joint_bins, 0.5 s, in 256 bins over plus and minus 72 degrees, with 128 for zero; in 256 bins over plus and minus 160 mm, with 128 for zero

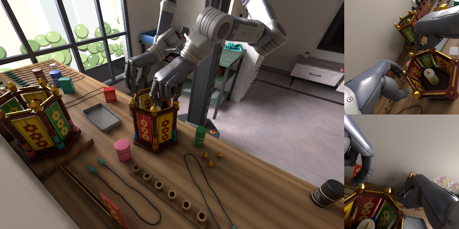R joints -13 34 -24 75 -40 -63 71, 662 -39 1013, 53 0 -85, 78 -39 49, 0, tips 15 41 124, 24 50 125, 6 50 125, -10 41 60, -21 40 54. L joints 20 68 -59 55 63 -64 -15, 672 101 1020, -1 -1 -100, -78 63 0, 38, tips 15 -20 124, 24 -73 125, 6 -73 125, -10 -40 66, -21 -39 60. Torso joints 667. Base. Camera 1040 301 1307, -69 -34 -64, -47 88 4

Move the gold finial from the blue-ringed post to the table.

128 128 128 128 128 128 128 0 128 128 128 128 128 128 128 128 128 128 128 128 128 128 128 92 144 134 81 142 134 102 99 128 128 128 128 128 128 128 128 128 128 128 128 128 128 128 128 128 128 128
